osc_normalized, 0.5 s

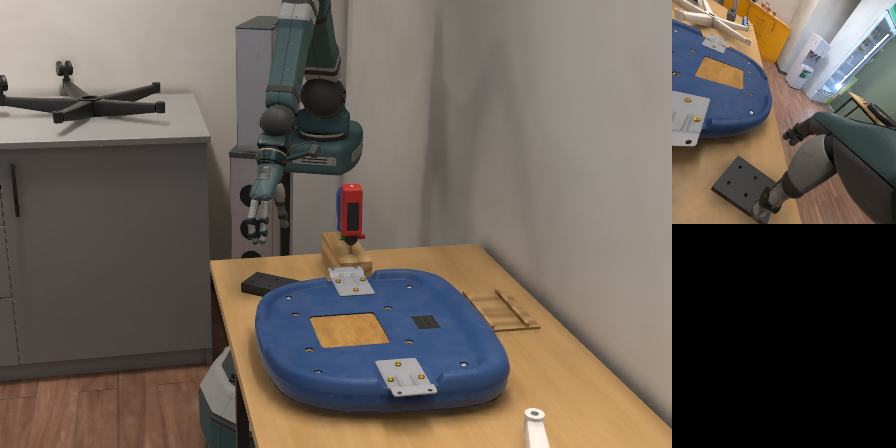R 44 -532 142, 15 -5 -99, -27 -96 1, 94, tips 15 -8 124, 21 101 126, 4 101 125. Base. Camera 424 -2224 787, -13 93 -34, 99 15 3

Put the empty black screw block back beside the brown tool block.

[0.004, 0.008, -0.203, 0.000, 0.000, 0.000, -0.96, 0.000, 0.000, 0.000, 0.000, 0.000, 0.000, 0.000, 0.000, 0.000, 0.000, 0.000, 0.000]
